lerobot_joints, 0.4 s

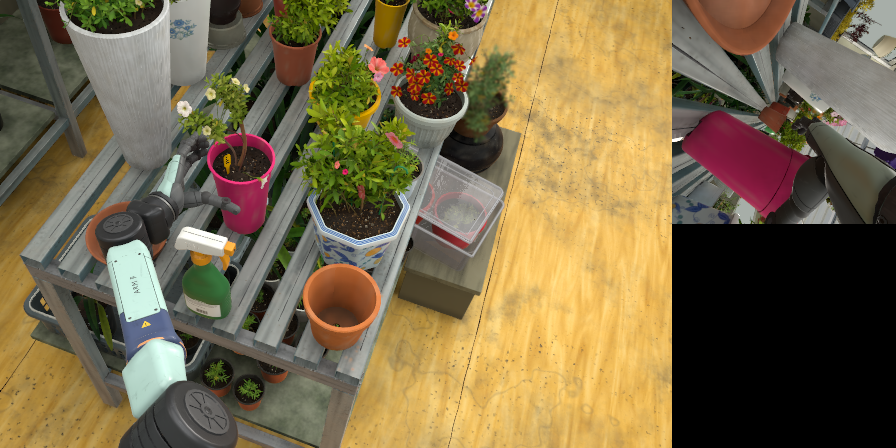R joints 13 77 -40 39 -51 49 16, 637 -540 139, -58 -80 -16, 82 -57 -8, 96, tips 15 -35 108, 21 127 109, 4 128 111, -13 128 107, -29 120 89. Camera 172 61 1053, 22 -55 -81, -88 -48 8
{"j1.pos": 13.4, "j2.pos": 76.7, "j3.pos": -39.8, "j4.pos": 39.3, "j5.pos": -51.1, "j6.pos": 48.6, "j7.pos": 16.3, "grip.pos": 100, "thumb_x.pos": 14.8, "thumb_y.pos": -34.7, "thumb_z.pos": 107.9, "index_x.pos": 21.0, "index_y.pos": 127.0, "index_z.pos": 109.3, "middle_x.pos": 3.8, "middle_y.pos": 127.5, "middle_z.pos": 110.6, "ring_x.pos": -12.6, "ring_y.pos": 127.8, "ring_z.pos": 106.5, "little_x.pos": -29.3, "little_y.pos": 120.5, "little_z.pos": 88.9}

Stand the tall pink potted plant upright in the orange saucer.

{"j1.pos": 17.5, "j2.pos": 84.5, "j3.pos": -41.6, "j4.pos": 30.0, "j5.pos": -51.6, "j6.pos": 56.4, "j7.pos": 15.3, "grip.pos": 100, "thumb_x.pos": 14.8, "thumb_y.pos": -24.3, "thumb_z.pos": 115.9, "index_x.pos": 21.0, "index_y.pos": 117.2, "index_z.pos": 116.8, "middle_x.pos": 3.8, "middle_y.pos": 118.4, "middle_z.pos": 117.3, "ring_x.pos": -12.6, "ring_y.pos": 117.0, "ring_z.pos": 115.4, "little_x.pos": -27.8, "little_y.pos": 113.9, "little_z.pos": 95.5}
